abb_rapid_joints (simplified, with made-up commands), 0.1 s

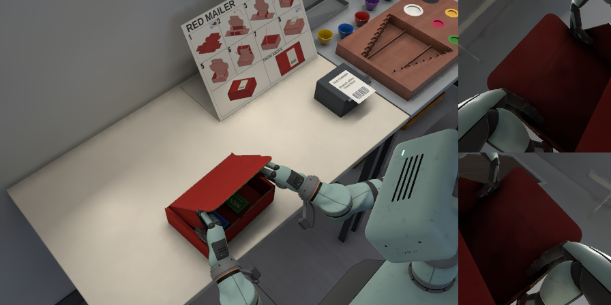R joints 24 41 -46 126 -46 -53 87, 493 -99 118, 92 12 -38, 33 33 88, 28, tips 10 20 105, 17 57 105, 4 64 106. L joints 12 26 -31 126 -44 -33 61, 494 100 118, 91 -11 -39, -33 33 -88, 28, tips 10 -19 105, 18 -56 105, 5 -64 106. Torso joints 212. Base. Camera 55 438 1116, 42 -42 -80, -72 -70 -1
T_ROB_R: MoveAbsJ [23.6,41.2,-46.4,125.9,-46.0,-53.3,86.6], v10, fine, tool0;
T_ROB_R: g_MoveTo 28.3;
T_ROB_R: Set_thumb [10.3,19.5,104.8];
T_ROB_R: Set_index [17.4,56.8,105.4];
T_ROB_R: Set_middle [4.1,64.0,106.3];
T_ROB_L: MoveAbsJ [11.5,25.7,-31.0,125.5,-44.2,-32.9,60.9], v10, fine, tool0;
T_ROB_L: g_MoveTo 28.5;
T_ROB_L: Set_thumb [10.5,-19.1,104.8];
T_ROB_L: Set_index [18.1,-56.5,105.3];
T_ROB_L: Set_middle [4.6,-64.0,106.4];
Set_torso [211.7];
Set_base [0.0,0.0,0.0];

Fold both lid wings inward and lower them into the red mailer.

T_ROB_R: MoveAbsJ [25.4,45.8,-47.9,126.4,-43.7,-50.6,83.6], v200, fine, tool0;
T_ROB_R: g_MoveTo 16.4;
T_ROB_R: Set_thumb [12.3,26.0,104.8];
T_ROB_R: Set_index [17.4,51.8,105.4];
T_ROB_R: Set_middle [3.0,56.3,104.6];
T_ROB_L: MoveAbsJ [13.4,31.6,-32.6,125.9,-40.1,-32.7,58.3], v300, fine, tool0;
T_ROB_L: g_MoveTo 16.5;
T_ROB_L: Set_thumb [12.5,-25.8,104.8];
T_ROB_L: Set_index [18.1,-51.4,105.3];
T_ROB_L: Set_middle [3.5,-56.0,104.6];
Set_base [0.1,-0.1,0.0];
